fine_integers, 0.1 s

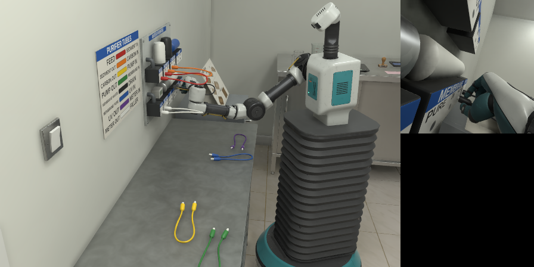R 606 -410 1033, 20 -75 -63, -26 -66 71, 4, tips 16 35 123, 16 63 125, 7 45 63, -10 43 56, -22 42 51. Base. Camera 1003 1583 1668, -22 -89 -40, -97 24 0
60586,-41012,103311,22658,-1977,3692,422,1561,3484,12325,1560,6330,12520,653,4483,6265,-990,4326,5591,-2172,4212,5083,0,0,0

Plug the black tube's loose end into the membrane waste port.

60465,-40930,103267,22661,-1960,3699,1531,1561,2384,12425,1560,7030,12520,653,4383,6764,-990,4126,5891,-2172,4012,5483,9,-3,1
